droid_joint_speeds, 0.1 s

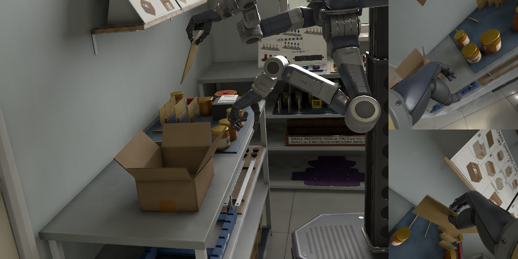R joints -17 86 -57 73 5 -110 57, 568 80 407, 40 -20 -89, 90 -10 43, 0, tips 15 40 123, 24 53 125, 6 54 124, -10 43 56, -22 41 51. L joints 91 39 -91 125 37 -79 11, 405 248 127, 0 0 -100, -98 19 0, 41, tips 15 -19 125, 24 -75 125, 6 -75 125, -10 -40 66, -21 -39 60. Torso joints 565. Base. Camera 371 1769 668, 13 -93 -33, -99 -10 -11

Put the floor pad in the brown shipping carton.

[0.01, 0.00, 0.00, 0.03, 0.00, -0.02, 0.00, 1.00, 0.000, 0.000, 0.000, 0.000, 0.000, 0.000, 0.000, 0.000, 0.000, 0.000, 0.000, 0.000, 0.000, 0.000, 0.000, 0.01, 0.00, -0.01, 0.02, -0.01, -0.01, 0.01, 0.57, 0.000, 0.000, 0.000, 0.000, 0.000, 0.000, 0.000, 0.000, 0.000, 0.000, 0.000, 0.000, 0.000, 0.000, 0.000, 0.000, -0.043, 0.233, 0.00]
